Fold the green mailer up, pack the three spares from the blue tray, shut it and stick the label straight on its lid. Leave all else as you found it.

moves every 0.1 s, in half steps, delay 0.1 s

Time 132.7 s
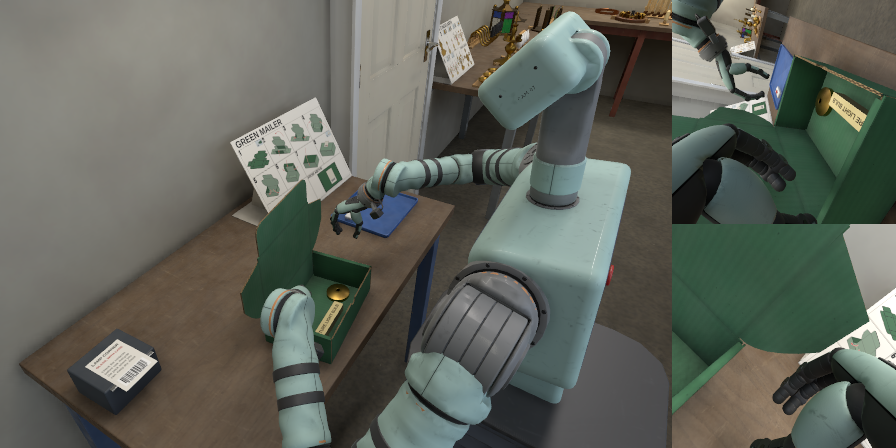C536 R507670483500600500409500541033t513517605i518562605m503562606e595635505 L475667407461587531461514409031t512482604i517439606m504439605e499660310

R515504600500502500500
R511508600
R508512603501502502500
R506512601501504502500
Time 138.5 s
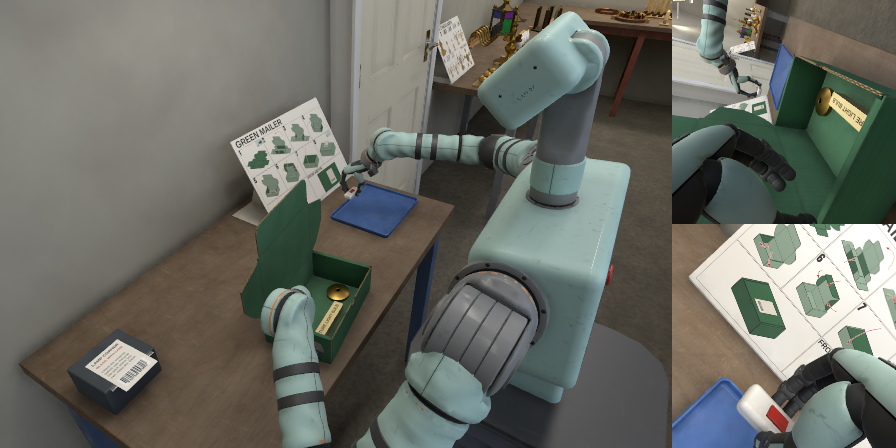C536 R511677541500600500414500551021t513523604i518556605m503557605e602627509 L475667407461587530461514409031t512482604i517439606m504439605e499660310

R499488441500498500500
R498484417500496500500
R497482401500494500500
R495482393500494500500
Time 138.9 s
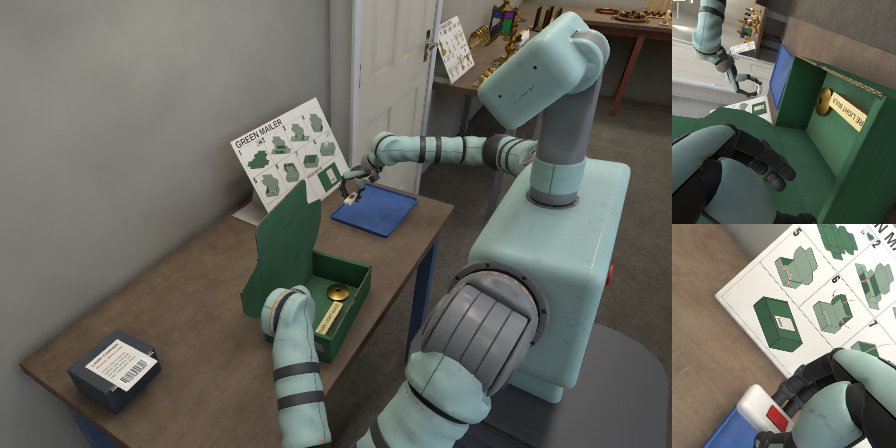C536 R511675527500600500413500549021t513523604i518556605m503557605e604627509 L475667407460587530461514409031t512482604i517439606m504439605e499660310

R495482391500494500500
R495482391499494498500
R494482392497494499500
R486486394498494501500
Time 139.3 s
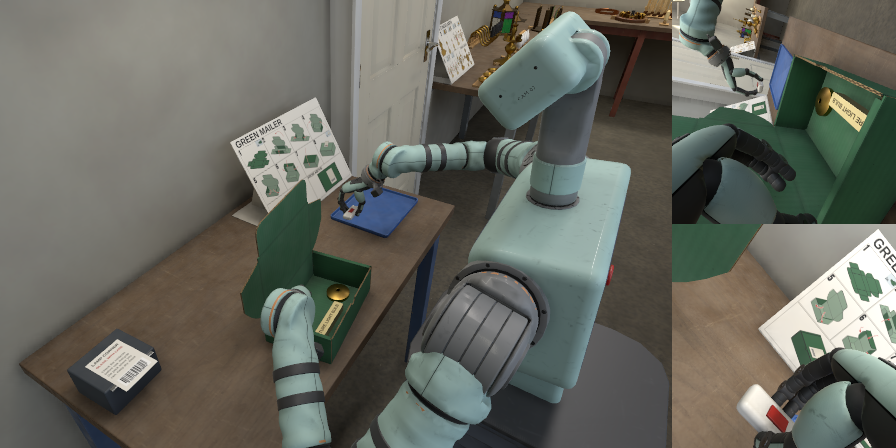C536 R509671504500600500411500545021t513523604i518556605m503557605e604629508 L475667407461587530461514409031t512482604i517439606m504439605e499660310

R477490396500494500500
R466494398t501513497m501494498
R461498401
R459498400497498499500
